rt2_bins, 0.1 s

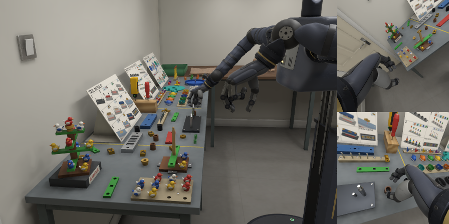R 429 -544 866, 25 29 -93, 75 -66 0, 37, tips 15 21 125, 23 73 126, 6 73 126, -10 40 67, -21 39 60. L 420 370 1132, -1 0 -100, -96 29 1, 28, tips 14 -25 125, 23 -68 125, 6 -68 125, -10 -40 66, -21 -39 60. Base. Camera 651 1128 1374, -4 -95 -31, -100 5 -3

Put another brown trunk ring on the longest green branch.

0 128 128 128 128 128 128 158 128 128 128 128 128 128 128 128 128 128 128 128 128 128 128 128 128 128 128 128 128 181 128 128 128 128 128 128 128 128 128 128 128 128 128 128 128 128 128 128
